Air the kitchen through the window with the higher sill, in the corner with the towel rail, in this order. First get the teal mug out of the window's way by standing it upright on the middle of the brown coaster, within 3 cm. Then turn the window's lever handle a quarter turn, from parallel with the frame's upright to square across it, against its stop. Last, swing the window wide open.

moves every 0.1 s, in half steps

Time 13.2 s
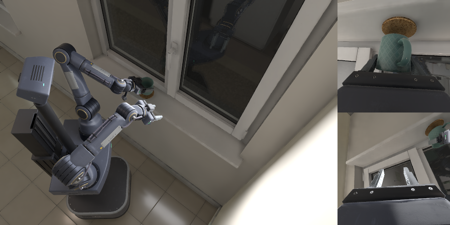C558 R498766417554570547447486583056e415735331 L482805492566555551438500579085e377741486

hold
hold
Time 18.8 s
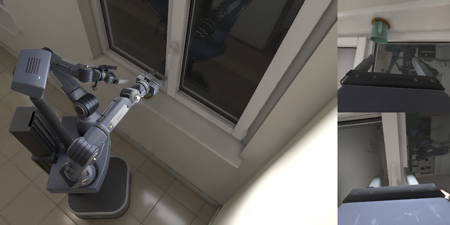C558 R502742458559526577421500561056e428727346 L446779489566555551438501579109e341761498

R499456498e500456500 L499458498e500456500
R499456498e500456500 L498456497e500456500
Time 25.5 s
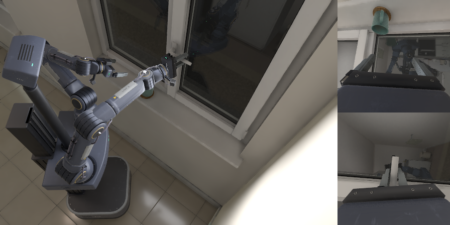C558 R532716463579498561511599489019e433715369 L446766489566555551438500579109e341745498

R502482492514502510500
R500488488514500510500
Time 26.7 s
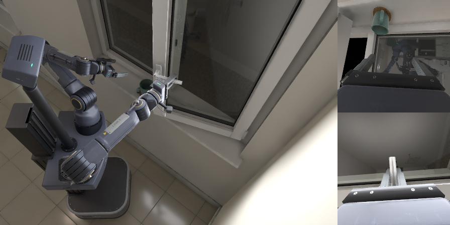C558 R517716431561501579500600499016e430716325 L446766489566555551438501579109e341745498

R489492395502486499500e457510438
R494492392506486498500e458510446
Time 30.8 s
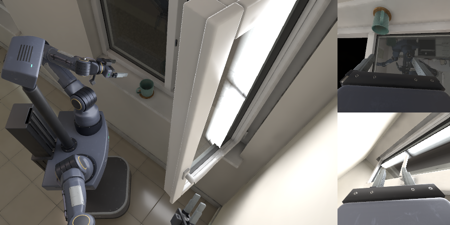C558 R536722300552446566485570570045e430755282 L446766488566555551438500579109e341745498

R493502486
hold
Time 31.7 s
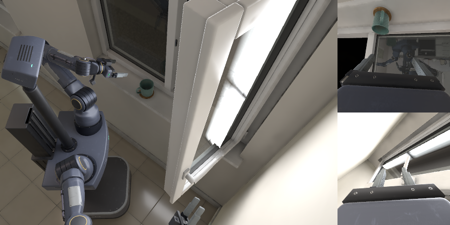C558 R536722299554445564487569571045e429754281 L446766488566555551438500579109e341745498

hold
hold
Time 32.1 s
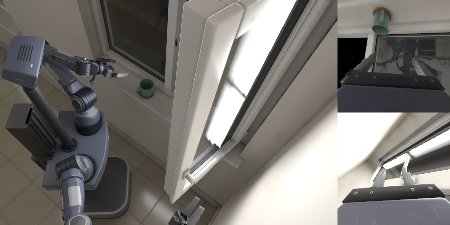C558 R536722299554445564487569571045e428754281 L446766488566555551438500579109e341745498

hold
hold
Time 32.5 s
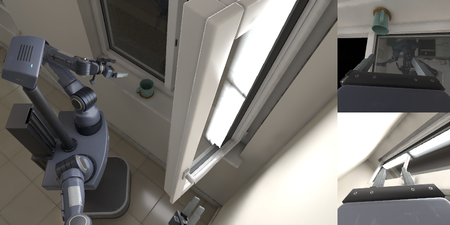C558 R536722299554445564487569571045e428754281 L446766488566555551438500579109e341745498

done
